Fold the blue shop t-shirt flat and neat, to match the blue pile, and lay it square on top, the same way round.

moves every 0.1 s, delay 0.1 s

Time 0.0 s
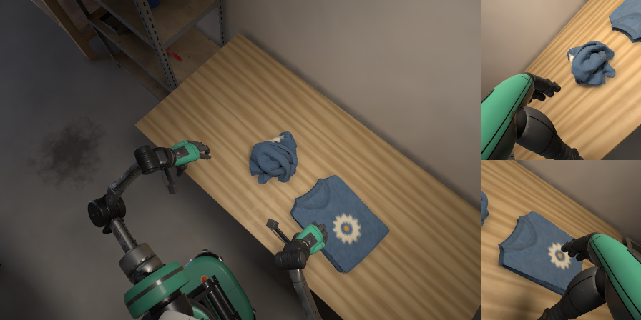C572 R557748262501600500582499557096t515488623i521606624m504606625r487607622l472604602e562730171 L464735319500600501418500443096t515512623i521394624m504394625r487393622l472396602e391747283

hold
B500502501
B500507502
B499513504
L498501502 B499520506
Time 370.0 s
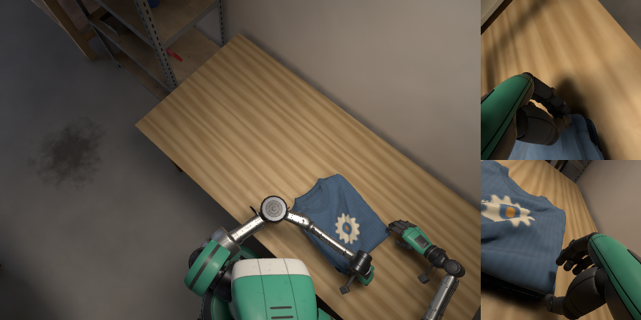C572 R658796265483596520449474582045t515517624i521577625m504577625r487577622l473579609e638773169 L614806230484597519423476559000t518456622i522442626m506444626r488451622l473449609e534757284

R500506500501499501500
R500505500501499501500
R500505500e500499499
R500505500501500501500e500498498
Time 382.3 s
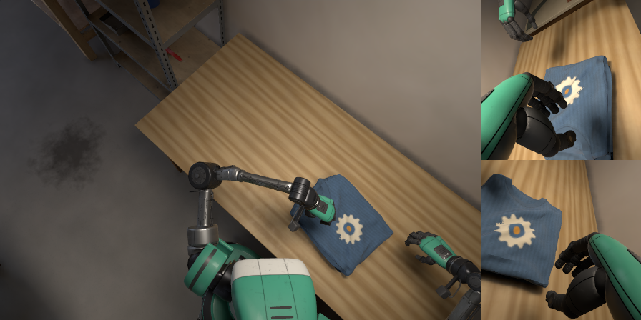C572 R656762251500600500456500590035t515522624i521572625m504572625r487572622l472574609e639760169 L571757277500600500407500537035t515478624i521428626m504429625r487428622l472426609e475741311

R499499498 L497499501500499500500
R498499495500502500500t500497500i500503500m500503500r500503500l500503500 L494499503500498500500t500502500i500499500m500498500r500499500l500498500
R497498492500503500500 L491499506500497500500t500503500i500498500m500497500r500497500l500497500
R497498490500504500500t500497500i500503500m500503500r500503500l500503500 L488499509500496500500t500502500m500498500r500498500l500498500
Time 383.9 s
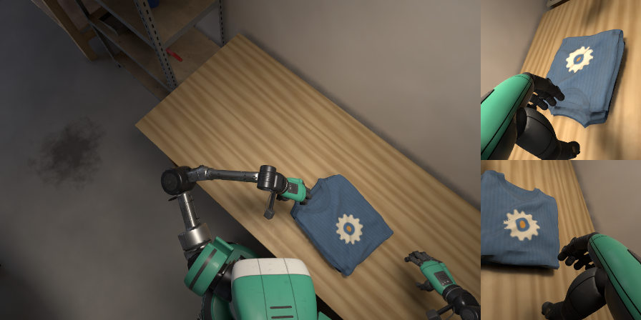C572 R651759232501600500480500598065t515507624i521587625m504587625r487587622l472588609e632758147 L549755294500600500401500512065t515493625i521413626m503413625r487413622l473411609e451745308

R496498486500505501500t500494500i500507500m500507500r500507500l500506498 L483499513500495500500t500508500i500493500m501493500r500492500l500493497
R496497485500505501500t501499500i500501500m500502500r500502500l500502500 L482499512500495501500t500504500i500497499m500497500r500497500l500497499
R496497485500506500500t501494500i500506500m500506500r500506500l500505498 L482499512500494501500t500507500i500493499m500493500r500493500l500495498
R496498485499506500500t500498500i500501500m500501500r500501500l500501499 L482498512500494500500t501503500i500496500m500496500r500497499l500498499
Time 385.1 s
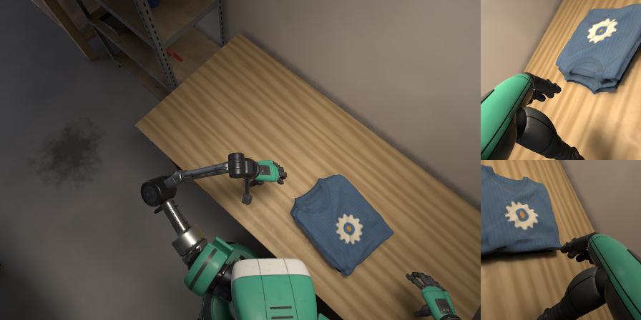C572 R646757215500600500502500600096t515490624i521604625m504603625r487604622l472603603e619754129 L528754309500600500401500488096t515511623i521397625m504396626r487395622l472397603e433750300

R500499497500501500500 L497499503
hold
hold
hold
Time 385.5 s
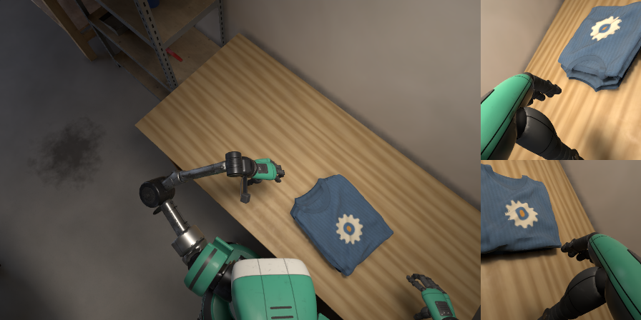C572 R646757214501600500504500600096t515488623i521605624m504606625r487607622l472604602e618754127 L526754310500600500401500486096t515512623i521398625m504394626r487393621l472399604e432751299

L499500500
hold
hold
hold
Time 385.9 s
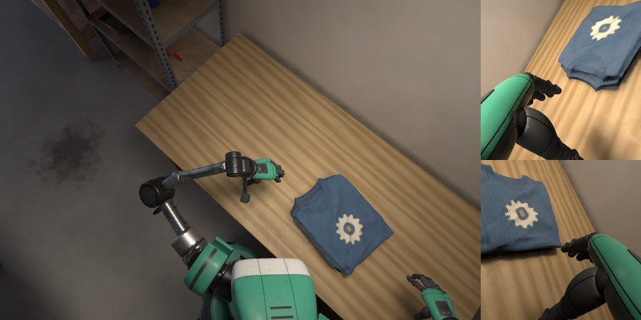C572 R646757214501600500504500600096t515488623i521605624m504606625r487607622l472604602e618754127 L526754310500600500401500486096t515512623i521398625m504394626r487393621l472399604e431751299

hold
hold
hold
hold
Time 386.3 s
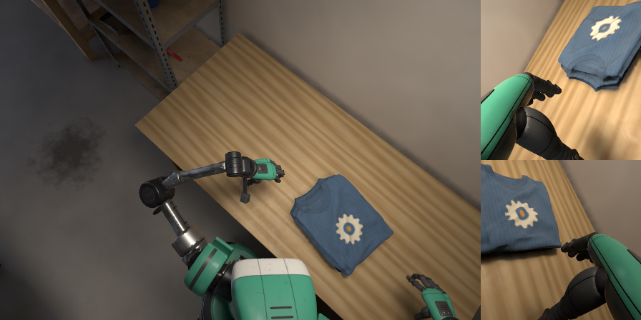C572 R646757214501600500504500600096t515488623i521605624m504606625r487607622l472604602e618754127 L526754310500600500401500486096t515512623i521398625m504394626r487393621l472399604e431751299

done
